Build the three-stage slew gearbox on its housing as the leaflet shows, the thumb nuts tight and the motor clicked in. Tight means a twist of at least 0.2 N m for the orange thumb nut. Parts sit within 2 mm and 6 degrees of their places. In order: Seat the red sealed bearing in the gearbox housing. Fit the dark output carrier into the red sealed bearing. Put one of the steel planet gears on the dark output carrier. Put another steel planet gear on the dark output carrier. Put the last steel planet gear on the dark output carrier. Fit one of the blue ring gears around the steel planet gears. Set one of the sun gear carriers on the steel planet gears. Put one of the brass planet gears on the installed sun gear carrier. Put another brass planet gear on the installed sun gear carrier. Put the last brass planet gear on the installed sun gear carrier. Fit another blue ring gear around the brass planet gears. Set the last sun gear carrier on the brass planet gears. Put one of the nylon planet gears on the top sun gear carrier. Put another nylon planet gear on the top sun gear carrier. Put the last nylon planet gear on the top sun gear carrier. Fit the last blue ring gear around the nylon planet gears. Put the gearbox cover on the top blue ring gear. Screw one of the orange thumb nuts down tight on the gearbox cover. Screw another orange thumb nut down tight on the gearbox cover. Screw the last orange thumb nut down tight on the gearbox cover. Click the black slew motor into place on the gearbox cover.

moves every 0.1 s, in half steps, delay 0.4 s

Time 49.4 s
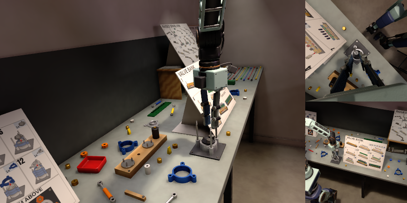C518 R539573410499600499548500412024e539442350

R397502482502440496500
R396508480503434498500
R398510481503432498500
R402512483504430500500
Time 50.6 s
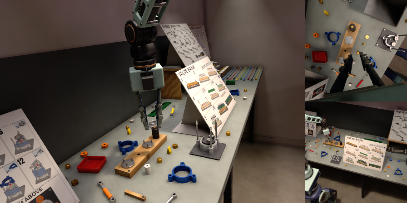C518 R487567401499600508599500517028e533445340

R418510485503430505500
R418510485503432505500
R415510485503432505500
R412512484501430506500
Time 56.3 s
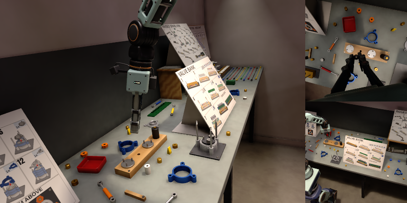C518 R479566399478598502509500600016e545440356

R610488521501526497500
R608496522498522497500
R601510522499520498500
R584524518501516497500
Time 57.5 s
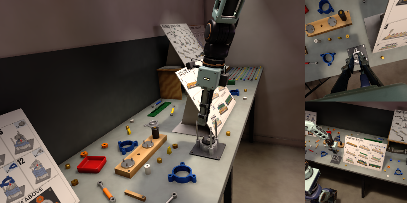C518 R533573410482598510552500585016e565432357

hold
hold
hold
R497514499498500501500
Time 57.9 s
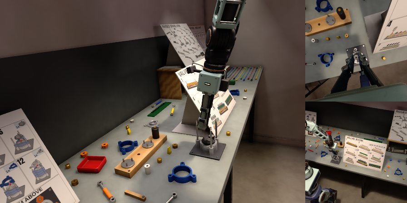C518 R533576410482598511552500585016e564433360

R497530499
R500536500
R502532499
R500526500
R500520500
R500518500
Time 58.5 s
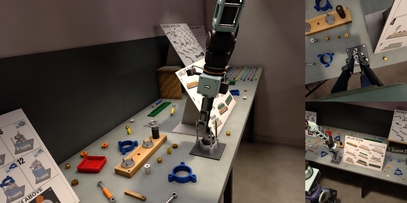C518 R533579410482598510552501585016e562434363

R500516500
R501510502
hold
hold
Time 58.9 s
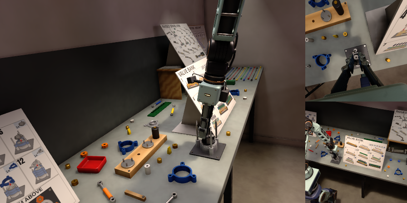C518 R533585410482598510552501585016e561437369

hold
R500500500500500500510
R500500500500500500509
hold
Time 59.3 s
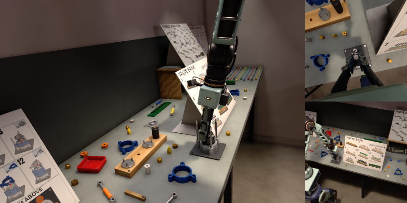C518 R533587410482598510552501586016e561438372

hold
hold
hold
R500484500
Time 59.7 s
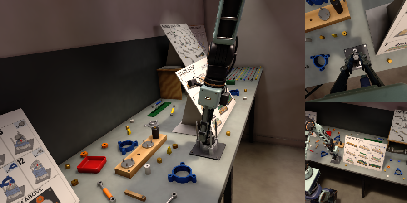C518 R533587410482598510552501585025e562438372

R500464500
R500436500
R498416501
R492414503
R483426506501500497540
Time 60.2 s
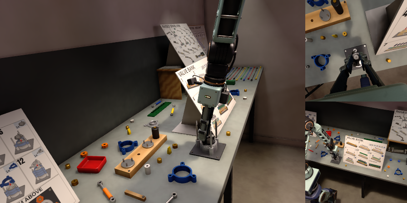C518 R533584410481598510552501586025e562437370

R451454512498502497540
R419480518497504495540
R399502523496506493537
R393514524496506493500
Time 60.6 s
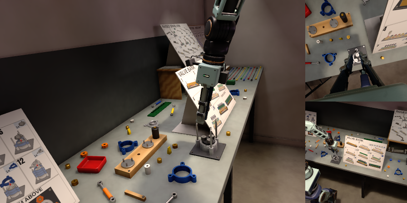C518 R532568410481598510552501586025e567431355

R390522524496506493500e403548518
R392524523496506493500e405554517
R392526523494506494500e410560518
R394526523495506496500
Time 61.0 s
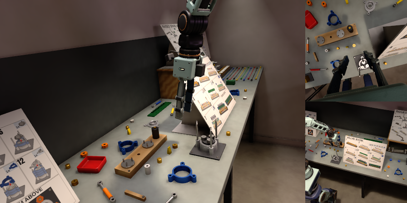C518 R515564414486599508555501584066e559433354

R394528523495506496500
R394530523497506495500
R399538523497506495500
R405548522495506496500
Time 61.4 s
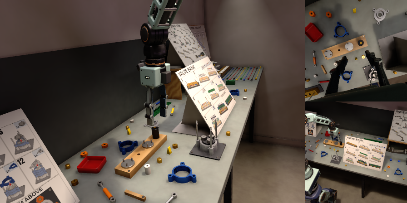C518 R491569419493600504559501581070e538445358

R426560518496506498500
R449564513497504499500
R475552506
R493534504
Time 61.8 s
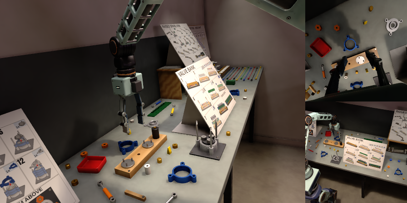C518 R469576424499600501562500578070e522463364

R499518503
R501508502
hold
hold
